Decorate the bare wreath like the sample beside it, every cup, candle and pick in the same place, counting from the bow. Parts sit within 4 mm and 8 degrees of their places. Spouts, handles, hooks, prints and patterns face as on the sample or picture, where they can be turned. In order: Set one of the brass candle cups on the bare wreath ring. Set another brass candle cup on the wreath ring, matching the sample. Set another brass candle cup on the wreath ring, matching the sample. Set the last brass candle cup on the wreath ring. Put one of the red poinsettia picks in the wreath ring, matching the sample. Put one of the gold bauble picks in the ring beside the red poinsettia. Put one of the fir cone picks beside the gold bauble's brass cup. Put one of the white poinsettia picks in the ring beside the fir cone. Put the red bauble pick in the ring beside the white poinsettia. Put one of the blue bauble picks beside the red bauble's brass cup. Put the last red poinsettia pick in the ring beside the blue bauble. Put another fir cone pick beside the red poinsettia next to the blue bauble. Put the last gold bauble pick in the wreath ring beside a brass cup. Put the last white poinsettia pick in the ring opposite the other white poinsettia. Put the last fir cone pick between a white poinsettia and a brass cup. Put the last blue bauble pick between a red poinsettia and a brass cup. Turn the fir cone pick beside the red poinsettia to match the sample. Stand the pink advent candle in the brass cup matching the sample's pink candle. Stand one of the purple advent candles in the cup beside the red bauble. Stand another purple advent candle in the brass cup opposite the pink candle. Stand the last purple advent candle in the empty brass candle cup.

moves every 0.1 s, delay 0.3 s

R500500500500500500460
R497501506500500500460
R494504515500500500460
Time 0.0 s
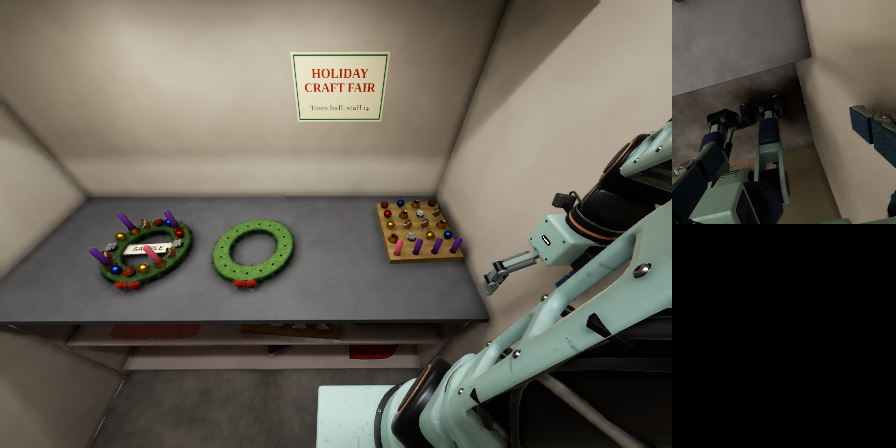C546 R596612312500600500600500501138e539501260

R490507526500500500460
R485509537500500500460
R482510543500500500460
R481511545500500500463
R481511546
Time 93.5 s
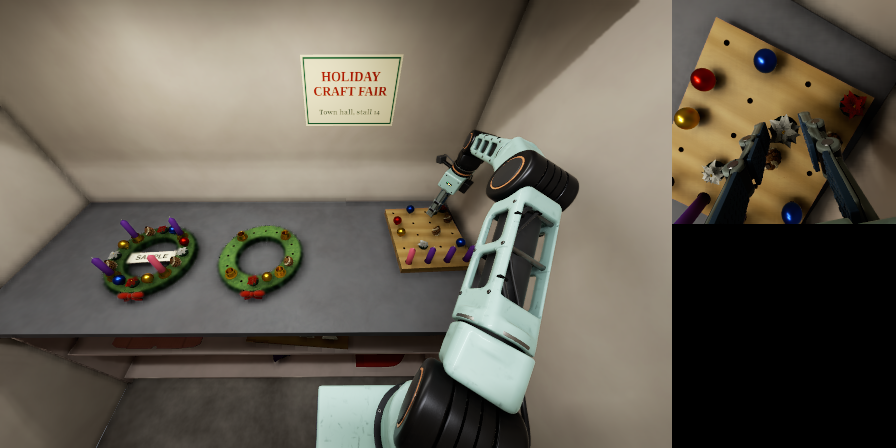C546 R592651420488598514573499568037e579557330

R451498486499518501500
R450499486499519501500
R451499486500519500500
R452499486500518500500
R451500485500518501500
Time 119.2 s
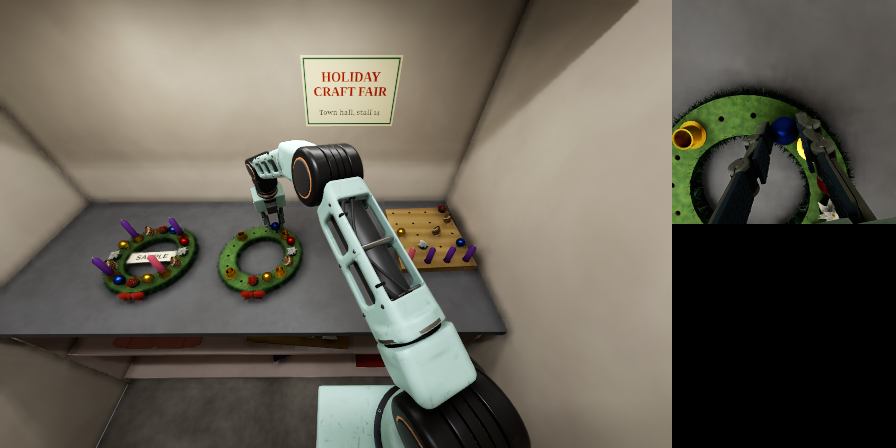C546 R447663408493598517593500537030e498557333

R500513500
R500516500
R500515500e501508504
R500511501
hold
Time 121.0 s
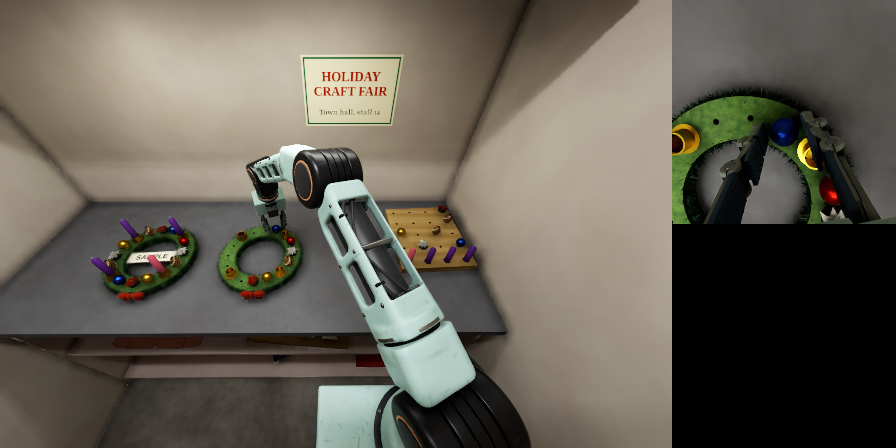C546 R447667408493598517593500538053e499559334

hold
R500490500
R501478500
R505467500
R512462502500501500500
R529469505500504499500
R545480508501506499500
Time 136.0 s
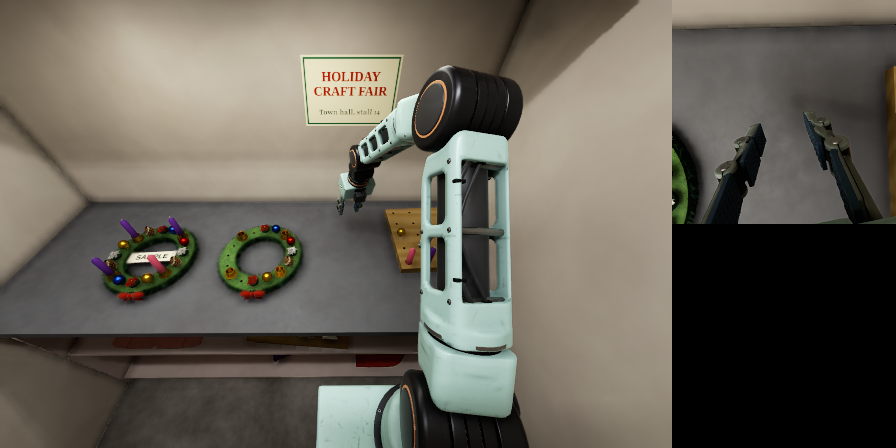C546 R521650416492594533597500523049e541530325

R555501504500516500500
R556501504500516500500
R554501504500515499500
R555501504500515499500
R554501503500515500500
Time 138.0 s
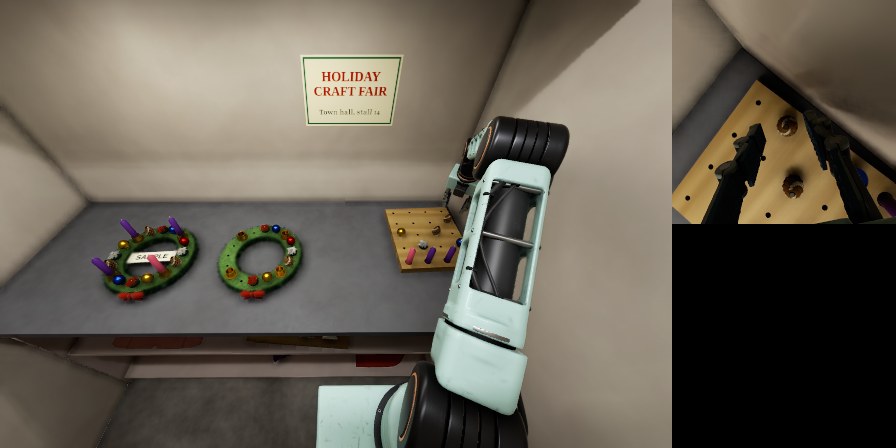C546 R612652421519594528582500442049e566546330

R500529500
R501525499
R500518500
R500509500
hold
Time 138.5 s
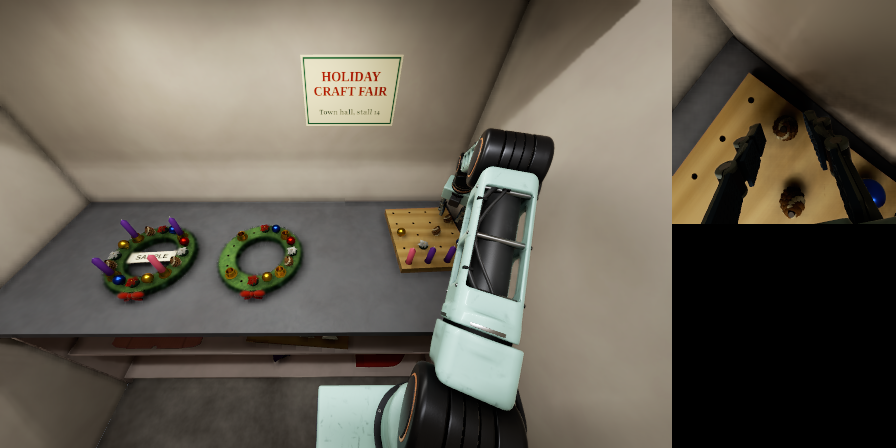C546 R612665421519594528582500442049e567553334

hold
hold
R500499500500500499472
hold
R500500500500500500500
hold
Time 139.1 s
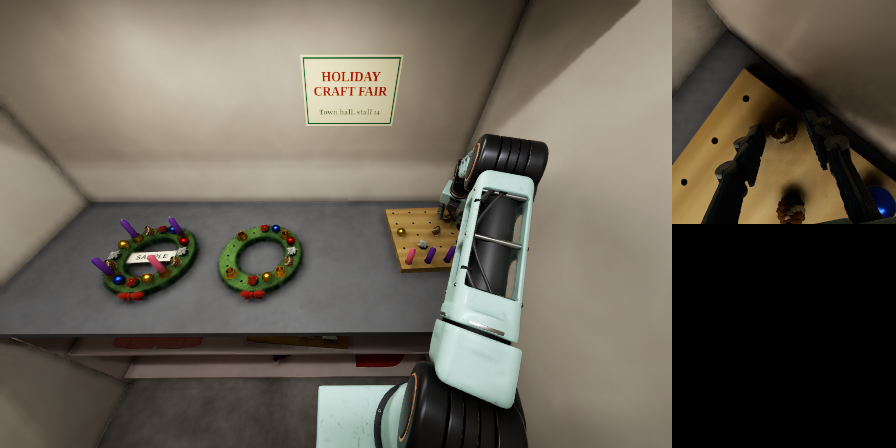C546 R612667421520594528582500442048e567554335

hold
hold
hold
hold
R500491500
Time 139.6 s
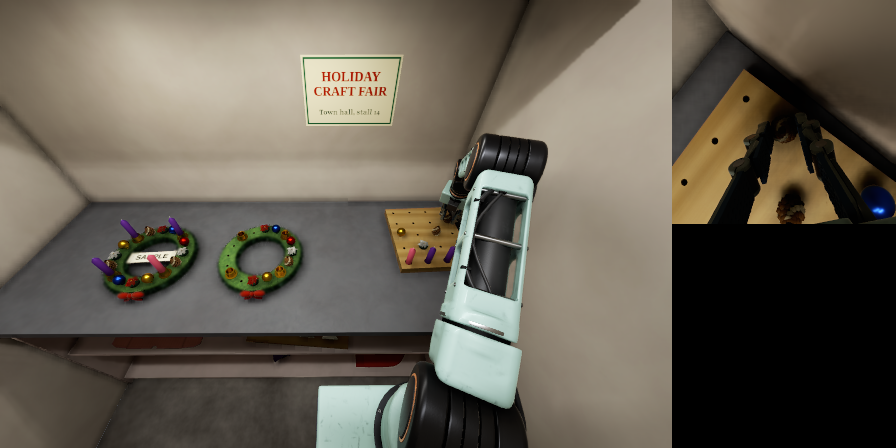C546 R612667421520594528582500442028e567554335

R499479500
R498466500
R493461500e496477489
R479462498500502500500
R465468497500504500500
R453479497499506500500
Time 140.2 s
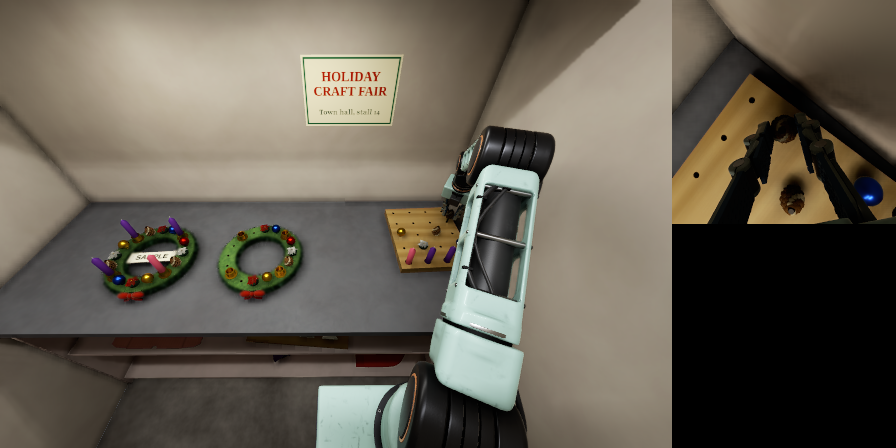C546 R612657421520594528582500442028e566547331

R448491496499506500500
R446499495499506500500
R445500495500506500500
R445501496500506500500
R446501496499506500500
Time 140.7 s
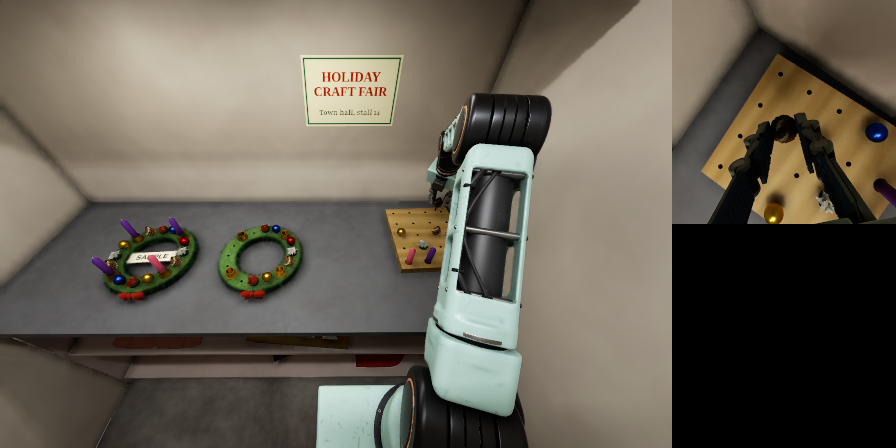C546 R590645419523594527576500436028e548535328

R446501495499506500500
R445500495500506500500
R445500495500506500500
R446501495500506500500
R447502495500506501500
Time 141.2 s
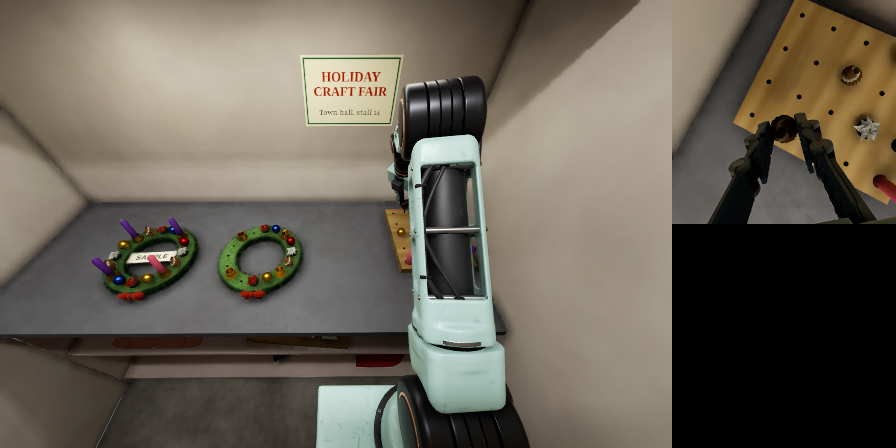C546 R560646417525594524568500427028e528533327

R445501495500506501500
R446500495499506500500
R445501495499506500500
R446501495500506500500
R446501495500506500500
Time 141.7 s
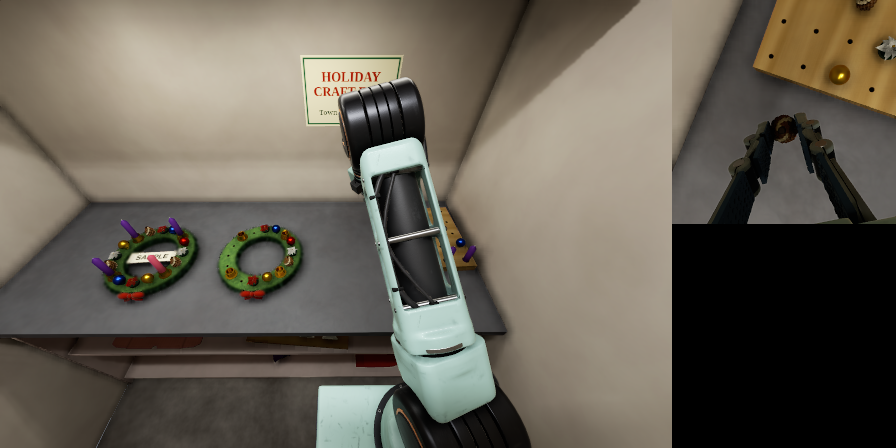C546 R530646414528594521559500420028e510535324

R446501495500506500500
R445502495500506500500
R446501495500505501500
R447501495500505501500
R447501495500506500500
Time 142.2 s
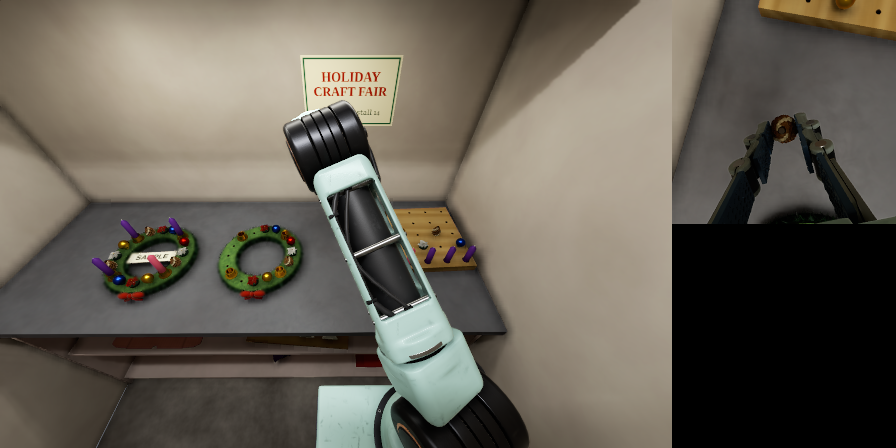C546 R500646411531594517549499413028e495543323

R450503496500505500500
R461504497500503501500
R474505498
R487503499
hold
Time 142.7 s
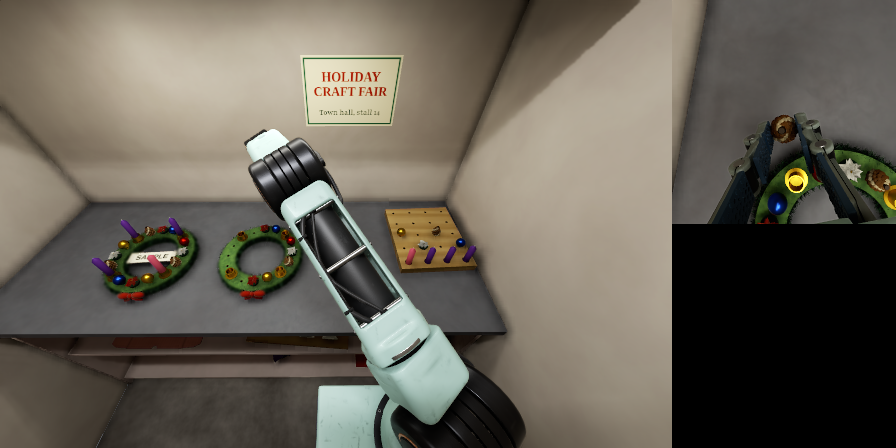C546 R472647409532594514541499409028e484556323

R501500500
R501500500500501500500
hold
hold
hold
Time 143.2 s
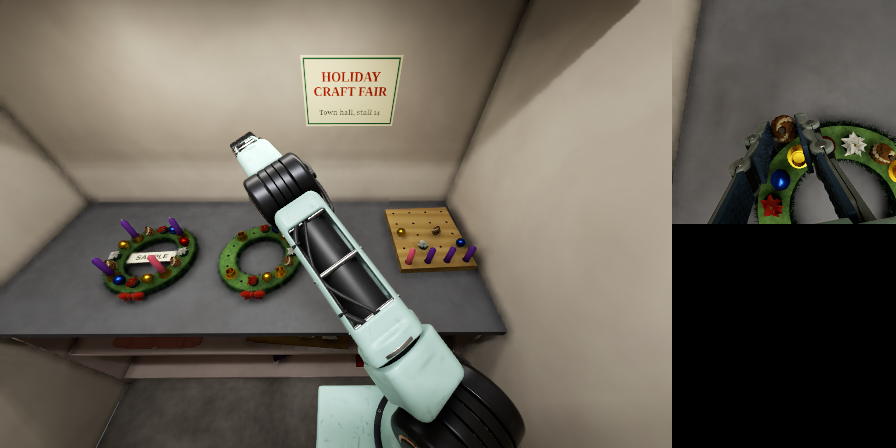C546 R467648408531594513540500408028e483559323

B500503500
B500508500
B499515500
B499521500
B500525500
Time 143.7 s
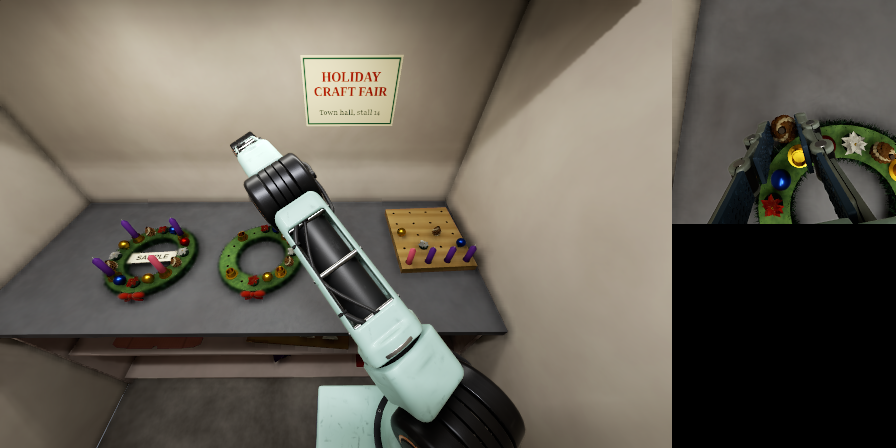C546 R467648408531594513539500408028e483559323

R499501500 B500529500
B499532500
B499534500
B499535500
B500535500
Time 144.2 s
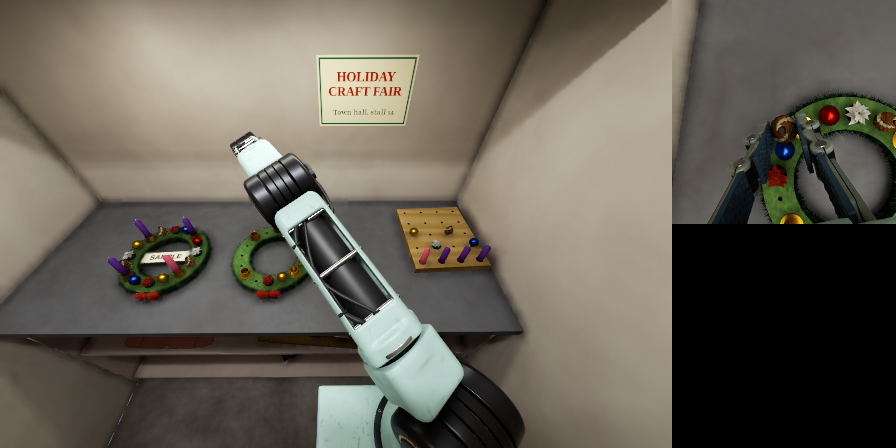C546 R467648408531594513539500408028e483559323

B500534500
B499531500
B499527500
B499523500
B500518500
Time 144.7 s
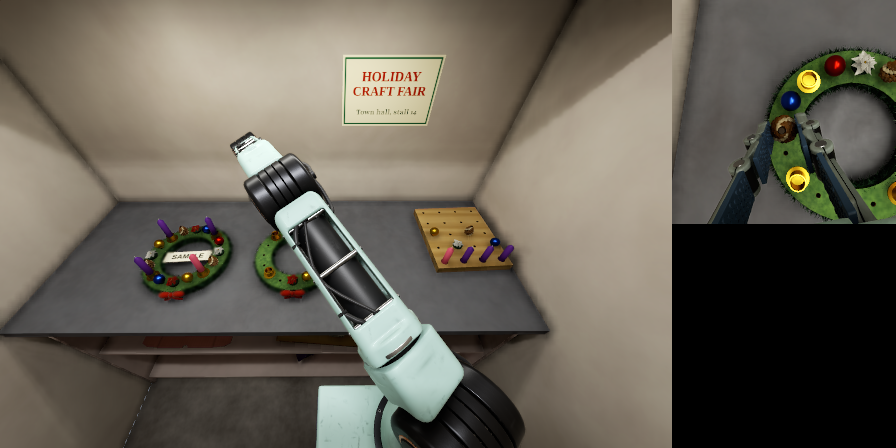C546 R467648408532594513539500408028e483559323

B500513500
B500506500
hold
hold
hold
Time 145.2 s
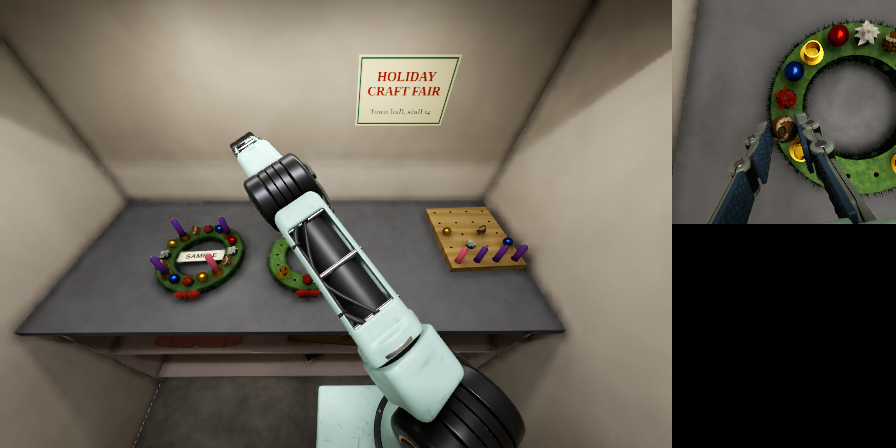C546 R467648408532594513539500408028e483559323

hold
R500509500
R500519500
R499526501
R499527500
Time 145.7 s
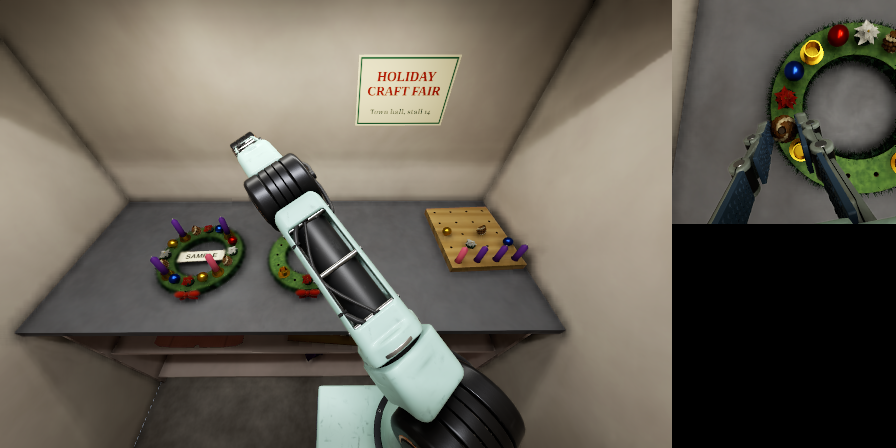C546 R467650409532594513539500408028e483560324

R500522500
R500515500
R500511500
R500510500
R500507500
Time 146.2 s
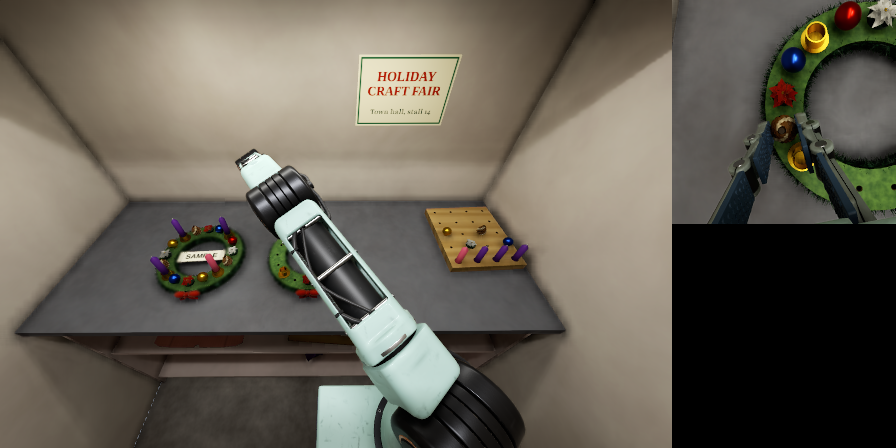C546 R467662409532594513539500408028e481566325

hold
hold
R499508500
R499512500
R499514500
R499513500
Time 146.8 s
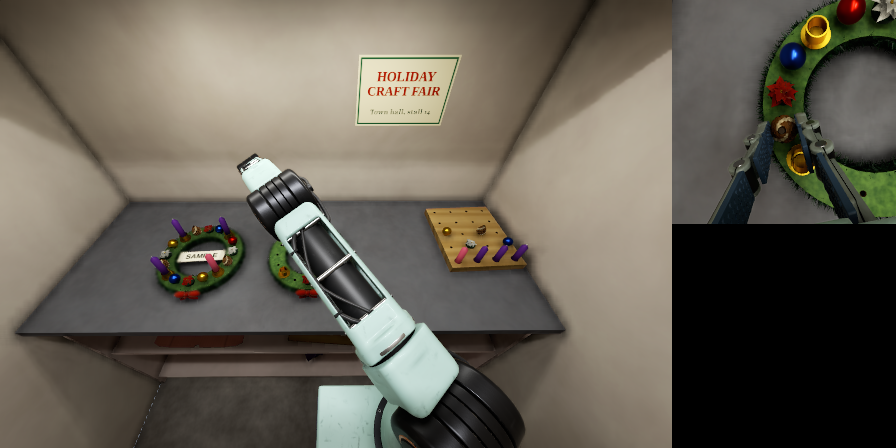C546 R467664409532594513539500408028e481568326

hold
hold
R500506500
R500504500
hold
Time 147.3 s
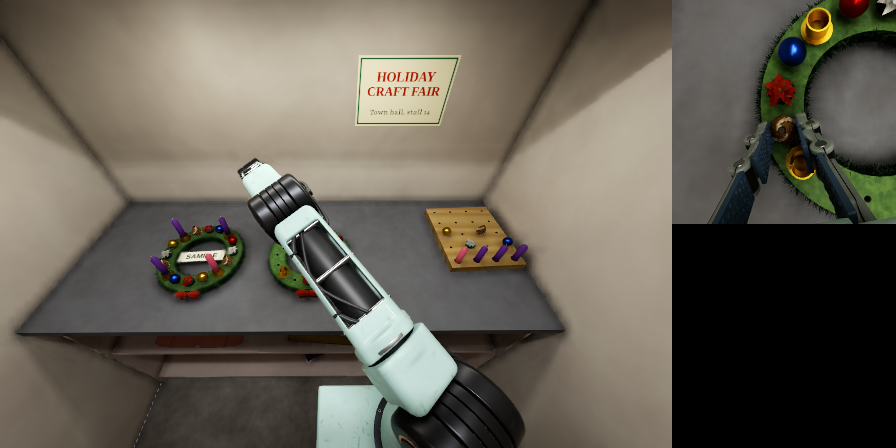C546 R467667409532594513539500408028e481570327

hold
R499503500500500501517
R499501500
hold
R500498500500500500500
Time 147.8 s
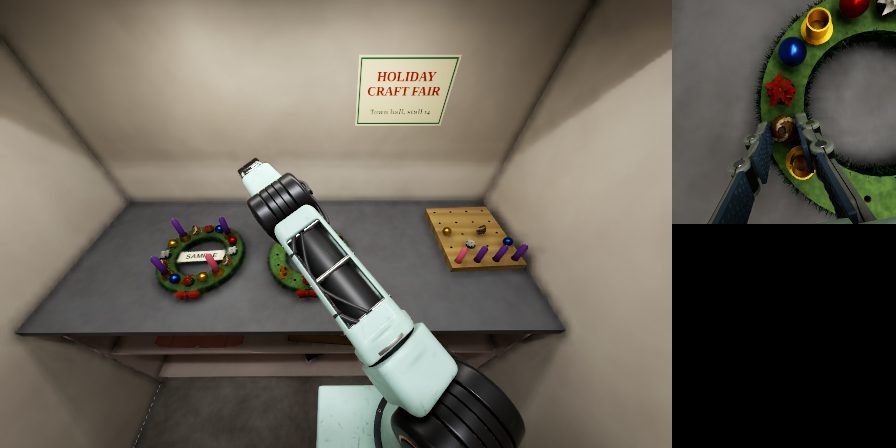C546 R467667408532594513539500408032e481569326

hold
hold
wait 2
R500490500
R501479500
R505467500
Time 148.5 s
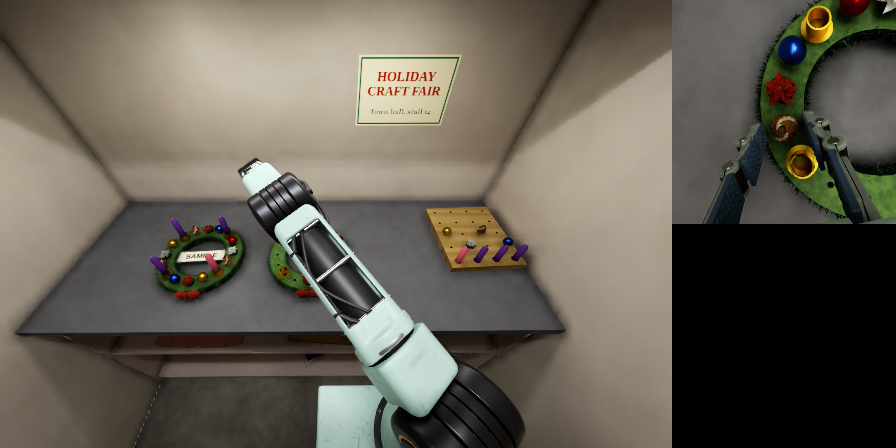C546 R467667408532594513539500408046e481569326

R512463500
R528467500499499501500
R544479500498498502500
R552491500497498503500
R555498499497497504500
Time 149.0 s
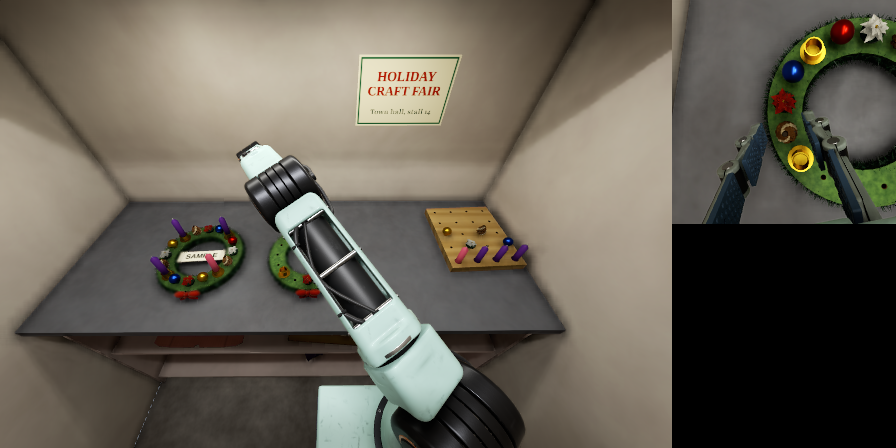C546 R473651408531594513540500408046e485556323

R554501499497497504500
R555501499498497503500
R555501499498497503500
R555501499497498503500
R555501499497498503500
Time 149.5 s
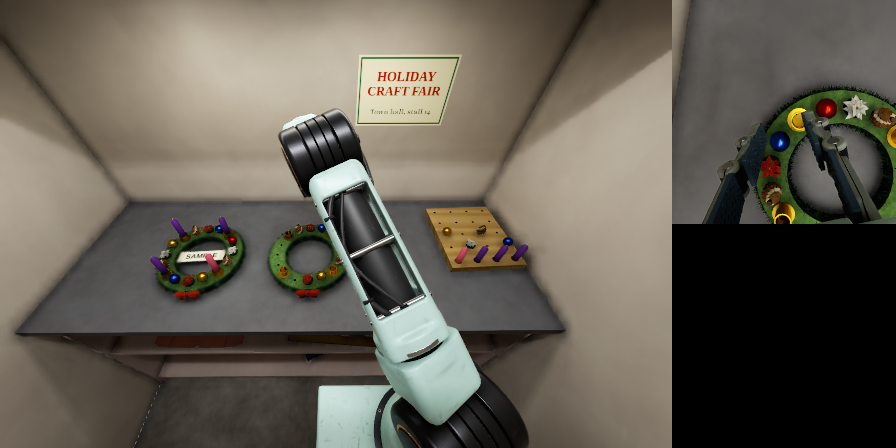C546 R503650408524597510545499411046e501541324

R555502499498497503500
R555501499498497503500
R556501499498497504500
R555502499498497504500
R555501499498498503500
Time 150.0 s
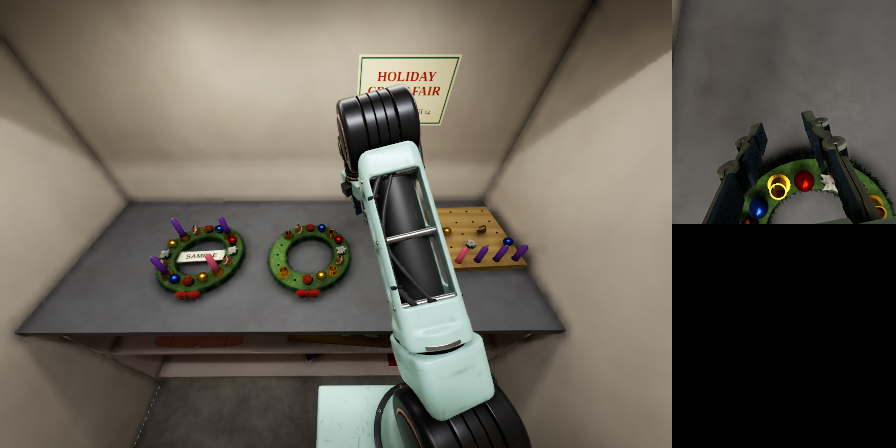C546 R533650407517598507550498413046e519536327

R555501499498498503500
R554502499498497504500
R554502499498497504500
R554502499498497503500
R555501499498497503500
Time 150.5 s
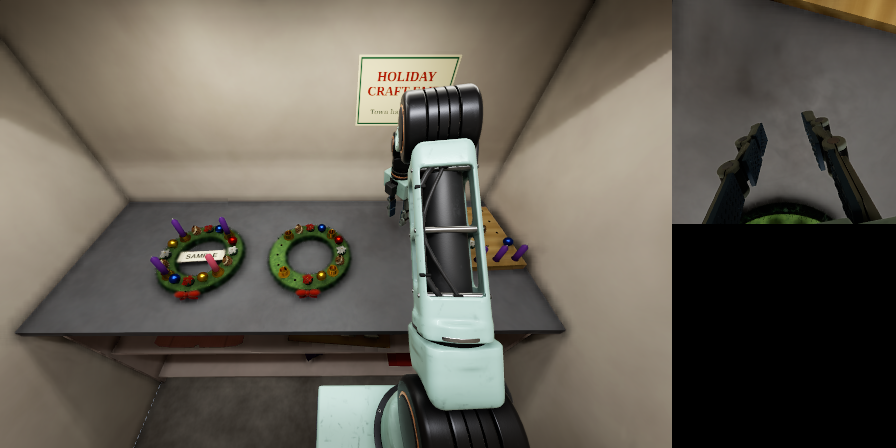C546 R563651406509599504555498416046e539537330

R555502498498498504500
R554502499499498504500
R550502499499498503500
R541501499499498502500
R527501499
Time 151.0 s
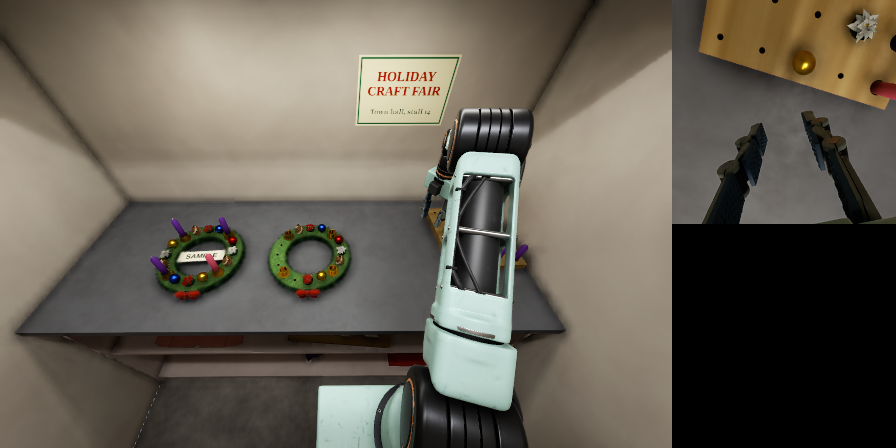C546 R593652406502600500559499419046e559545333

R513500500
hold
R500500500
hold
R500502500
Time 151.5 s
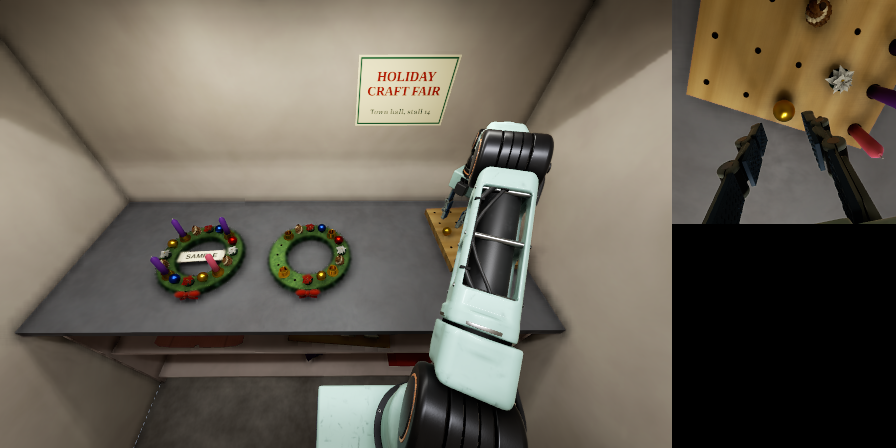C546 R606652405500600500560500420046e567552333

R502510501
R503520501
R503527501
R501529500
R500524500
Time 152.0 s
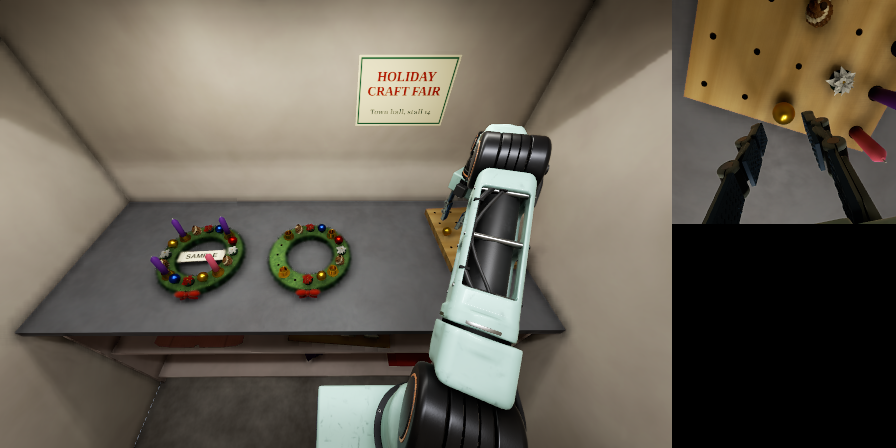C546 R607656406500600499560500420046e568554334

R500516500
R500508500
R500503500
hold
hold
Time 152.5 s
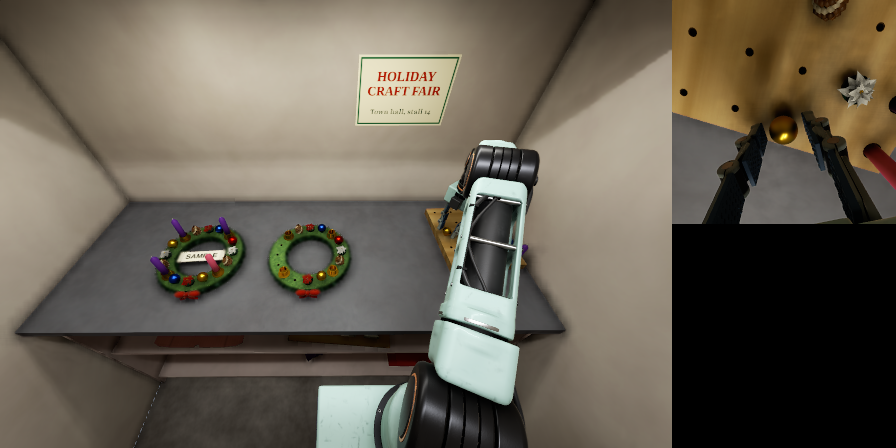C546 R607667406500600499560500420046e569560336

R500500500500500500477
hold
hold
hold
hold
hold
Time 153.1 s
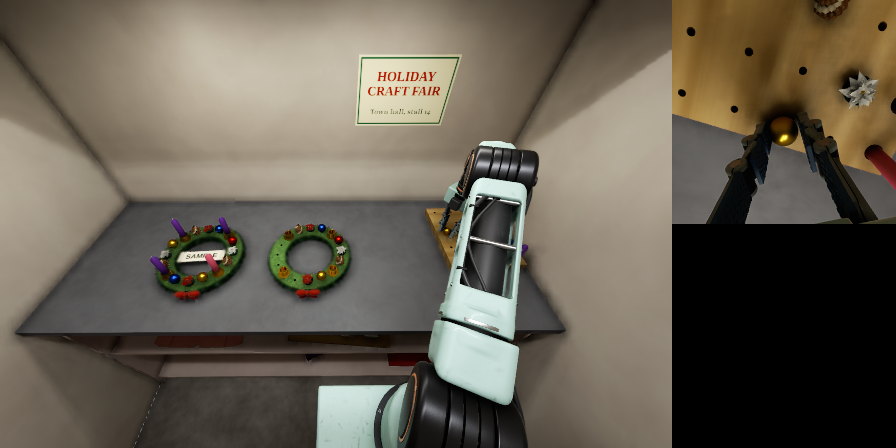C546 R607668406500600500560500420030e569560336

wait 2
R500489500
R499478500
R495467500
R488462499
R472467498
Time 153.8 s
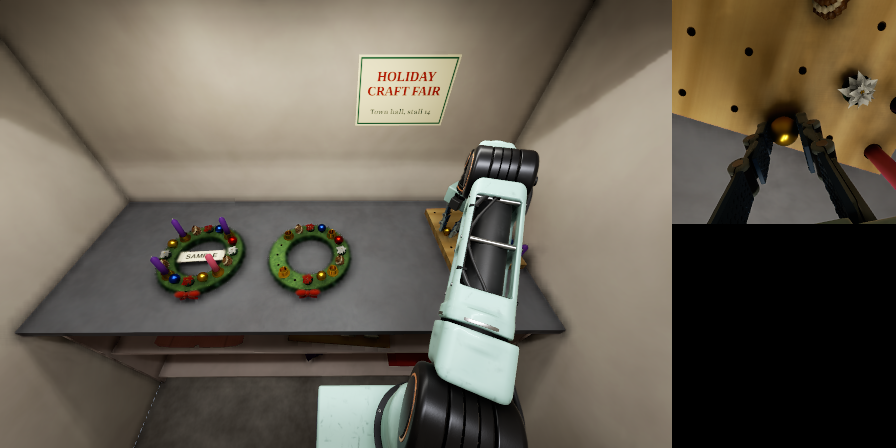C546 R607664406500600500560500420030e568557335

R456476497500499500500
R446487496499498500500
R445494495499498500500
R445499496500498500500
R444499496500498501500
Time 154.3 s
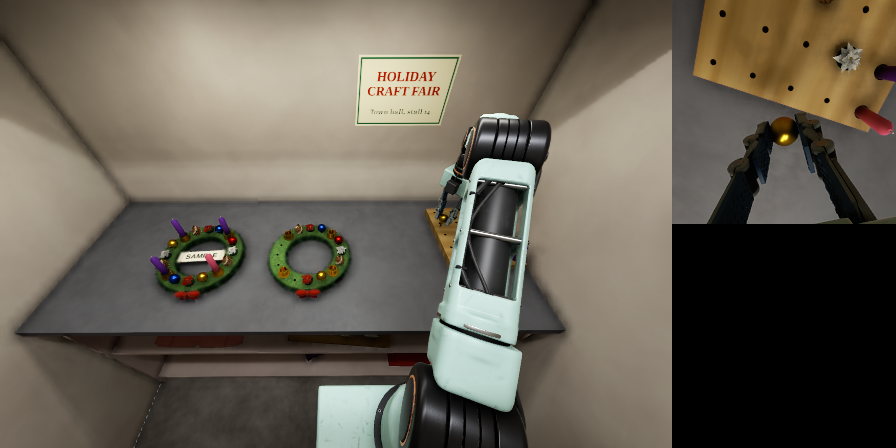C546 R592648405500600500561500421030e558542331

R444498495499498501500
R444498496499498501500
R444498496500498500500
R444498495500498500500
R444498496500498501500
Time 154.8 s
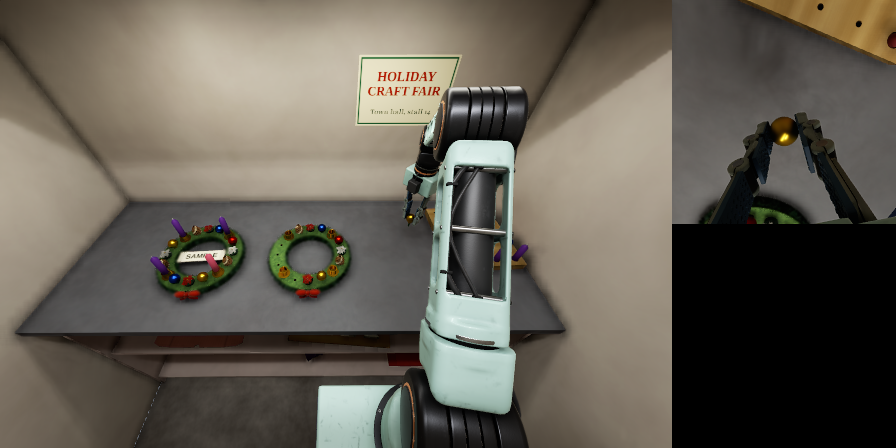C546 R562647402500600500564500423030e542534328

R445498496500498501500
R445498496500498500500
R445498495500498500500
R444498495
R444498496500498501500e479502498
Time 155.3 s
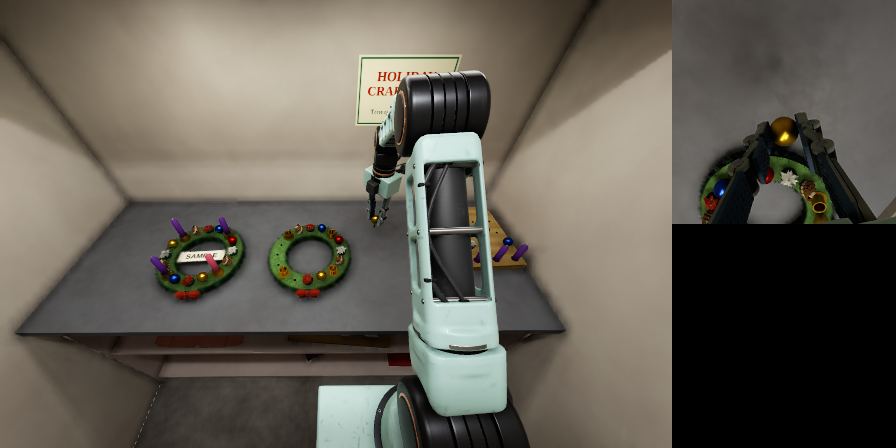C546 R531646400500600500567500426030e528531325

R445498496e480504499
R444499495500498500500e477506499
R444499495500498500500
R444499496500498500500
R444499496500498501500
